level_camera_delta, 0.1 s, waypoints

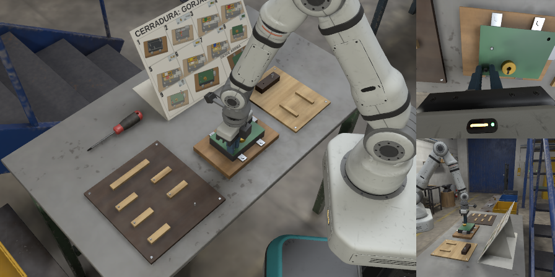R 73 1068 821, 0 100 0, 58 0 81, 15. Base. Camera 1124, 0 78 62, 100 0 0

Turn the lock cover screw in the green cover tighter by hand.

R500501500500500500485 B500500500
